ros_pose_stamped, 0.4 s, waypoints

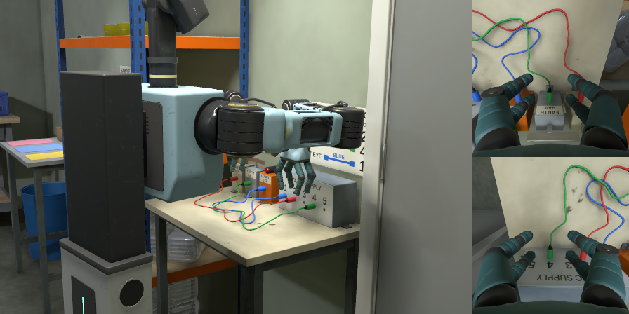R 496 -14 940, 0 0 -100, 14 99 0, 51, tips 19 -33 131, 19 33 131, -19 33 131, -19 -33 131. L 551 314 941, -1 1 -100, 17 99 1, 51, tips 18 33 131, 19 -33 131, -19 -34 131, -19 33 131. Base. Camera -644 -986 1326, 67 72 -20, 73 -68 1
right_pose: {position: {x: 0.4960, y: -0.0137, z: 0.9400}, orientation: {x: 0.069, y: 0.998, z: 0.000, w: 0.001}}
right_gripper: {position: 0.0506}
right_thumb: {thumb_x: 0.0186, thumb_y: -0.0334, thumb_z: 0.1309}
right_index: {index_x: 0.0186, index_y: 0.0333, index_z: 0.1308}
right_middle: {middle_x: -0.0186, middle_y: 0.0333, middle_z: 0.1311}
right_ring: {ring_x: -0.0186, ring_y: -0.0334, ring_z: 0.1311}
left_pose: {position: {x: 0.5508, y: 0.3139, z: 0.9414}, orientation: {x: -0.084, y: -0.996, z: -0.003, w: 0.004}}
left_gripper: {position: 0.0505}
left_thumb: {thumb_x: 0.0185, thumb_y: 0.0333, thumb_z: 0.1309}
left_index: {index_x: 0.0186, index_y: -0.0334, index_z: 0.1306}
left_middle: {middle_x: -0.0186, middle_y: -0.0336, middle_z: 0.1310}
left_ring: {ring_x: -0.0186, ring_y: 0.0335, ring_z: 0.1309}
base: {forward: 0.0000, left: 0.0000, turn_left: 0.000}

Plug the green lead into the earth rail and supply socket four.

right_pose: {position: {x: 0.4576, y: -0.0075, z: 0.9860}, orientation: {x: 0.082, y: 0.997, z: -0.001, w: 0.001}}
right_thumb: {thumb_x: 0.0186, thumb_y: -0.0334, thumb_z: 0.1308}
right_index: {index_x: 0.0186, index_y: 0.0332, index_z: 0.1309}
right_middle: {middle_x: -0.0186, middle_y: 0.0332, middle_z: 0.1312}
right_ring: {ring_x: -0.0186, ring_y: -0.0333, ring_z: 0.1312}
left_pose: {position: {x: 0.5119, y: 0.3209, z: 0.9872}, orientation: {x: -0.080, y: -0.997, z: 0.000, w: 0.001}}
left_thumb: {thumb_x: 0.0189, thumb_y: 0.0339, thumb_z: 0.1308}
left_index: {index_x: 0.0186, index_y: -0.0330, index_z: 0.1306}
left_middle: {middle_x: -0.0186, middle_y: -0.0336, middle_z: 0.1312}
left_ring: {ring_x: -0.0186, ring_y: 0.0333, ring_z: 0.1310}
base: {forward: -0.0001, left: 0.0000, turn_left: 0.000}
